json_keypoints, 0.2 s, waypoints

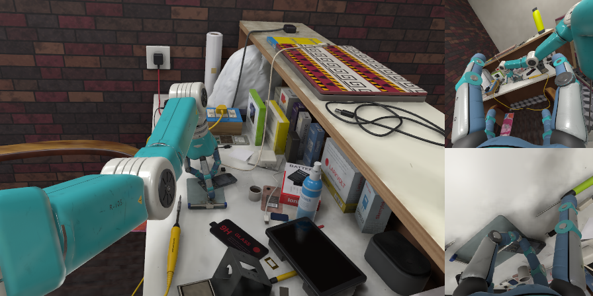R 589 -539 19, 4 -22 -97, 8 -97 22, 5, tips 0 -8 122, 85 0 118, 0 10 124, -76 0 121. L 339 61 326, 8 -99 -7, -95 -10 31, 126, tips 0 73 123, 73 0 123, 0 -73 123, -73 0 123. Camera -131 -443 528, 85 -16 -51, -14 -99 7
{"right": {"points": [585.1, -512.4, 135.7, 588.5, -526.7, 16.0, 590.4, -550.9, 21.5], "thumb": [0.0, -8.3, 121.5], "index": [85.1, 0.0, 117.5], "middle": [0.0, 10.0, 123.6], "ring": [-76.1, 0.0, 121.3]}, "left": {"points": [329.0, 180.2, 334.0, 269.8, 53.6, 348.1, 408.0, 68.2, 303.0], "thumb": [0.0, 72.7, 123.1], "index": [72.8, 0.0, 123.1], "middle": [0.0, -72.8, 123.1], "ring": [-72.8, 0.0, 123.1]}}

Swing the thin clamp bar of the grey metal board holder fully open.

{"right": {"points": [586.7, -513.4, 139.7, 589.1, -525.3, 19.3, 591.1, -554.3, 25.9], "thumb": [0.0, -11.7, 121.0], "index": [85.6, 0.0, 117.4], "middle": [0.0, 13.0, 123.1], "ring": [-76.0, 0.0, 121.3]}, "left": {"points": [329.0, 180.3, 334.0, 269.7, 53.7, 348.1, 407.9, 68.3, 303.1]}}
